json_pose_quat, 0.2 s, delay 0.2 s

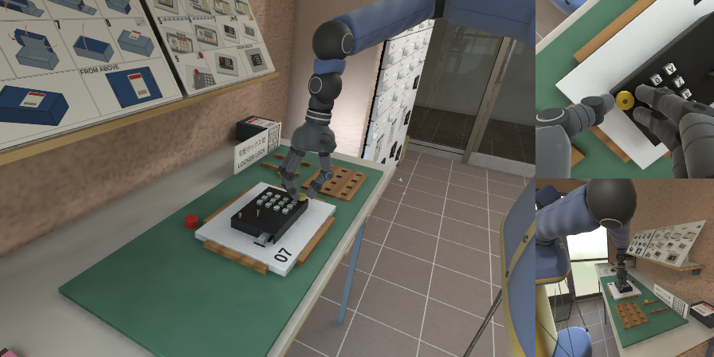R 574 -246 84, 3 16 -99, 66 74 14, 24, tips 0 -24 177, 15 22 178, -15 22 178. Base. Camera 289 493 522, 41 -79 -46, -87 -49 6
{"arm": {"position": [0.574, -0.246, 0.084], "rotation": [0.013, -0.353, -0.932, -0.079], "gripper": 0.024, "thumb": [0.000, -0.024, 0.177], "index": [0.015, 0.022, 0.178], "middle": [-0.015, 0.022, 0.178]}, "base": [0.000, 0.000, 0.000]}

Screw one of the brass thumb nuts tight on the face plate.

{"arm": {"position": [0.576, -0.246, 0.084], "rotation": [-0.019, 0.023, -0.996, -0.078], "middle": [-0.015, 0.023, 0.178]}}
